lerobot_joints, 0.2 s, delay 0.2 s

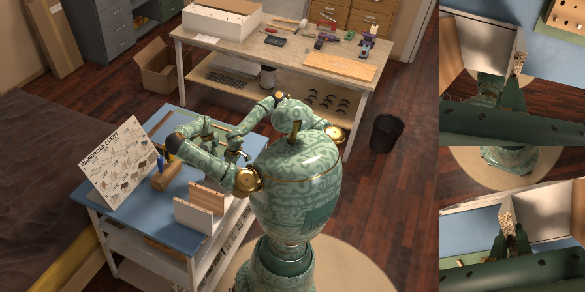R joints 113 -7 -106 99 -105 83 -131, 351 102 149, 2 2 -100, -51 86 0, 16. L joints 127 35 -126 105 -76 80 60, 434 152 189, -26 -16 -95, 52 -86 0, 0. Torso joints 271. Base. Camera -724 870 1562, 61 -39 -69, -54 -84 0
{"right_j1.pos": 112.9, "right_j2.pos": -7.3, "right_j3.pos": -105.8, "right_j4.pos": 99.3, "right_j5.pos": -105.3, "right_j6.pos": 83.4, "right_j7.pos": -131.0, "right_grip.pos": 14, "left_j1.pos": 127.1, "left_j2.pos": 35.4, "left_j3.pos": -125.7, "left_j4.pos": 105.4, "left_j5.pos": -76.1, "left_j6.pos": 80.0, "left_j7.pos": 60.4, "left_grip.pos": 0, "t1.pos": 271.3, "forward.pos": 0.0, "left.pos": 0.0, "turn_left.pos": 0.0}

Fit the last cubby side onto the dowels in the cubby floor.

{"right_j1.pos": 112.9, "right_j2.pos": -7.3, "right_j3.pos": -105.7, "right_j4.pos": 99.9, "right_j5.pos": -105.2, "right_j6.pos": 83.3, "right_j7.pos": -130.5, "right_grip.pos": 40, "left_j1.pos": 128.0, "left_j2.pos": 35.9, "left_j3.pos": -125.3, "left_j4.pos": 106.3, "left_j5.pos": -75.9, "left_j6.pos": 80.7, "left_j7.pos": 60.5, "left_grip.pos": 0, "t1.pos": 269.9, "forward.pos": 0.0, "left.pos": 0.1, "turn_left.pos": 0.0}
